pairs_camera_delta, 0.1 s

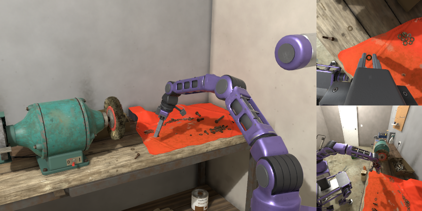R -7 137 1563, -32 88 36, 23 -29 93, 19. Camera 1532, -1 -95 -30

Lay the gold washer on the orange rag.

position x=+42 y=-11 z=+34 rotation rx=+0.0 ry=+6.4 rz=+1.5 grip=-4
